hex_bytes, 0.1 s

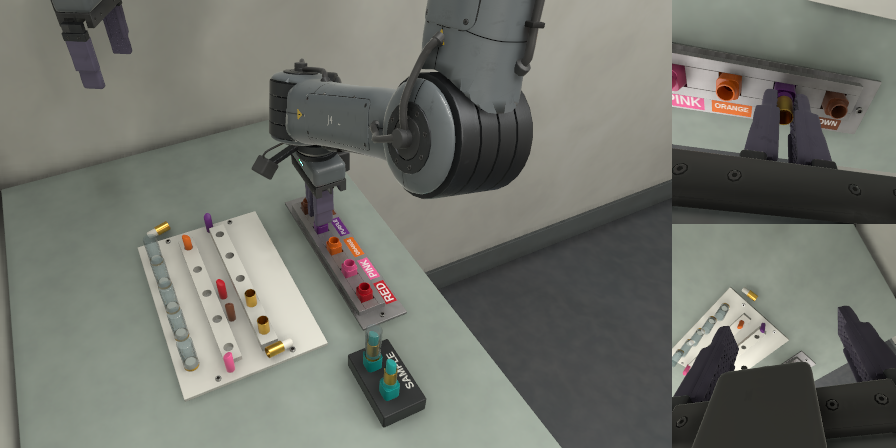R -340 405 781, 0 100 0, 11 0 99, 94. L -34 618 685, 1 100 0, -42 0 91, 15. Base. Camera 668, -1 69 73, 100 1 0

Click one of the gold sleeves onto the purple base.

8008008008008008000007FF7FF7F97FE8077FEBA6800800800
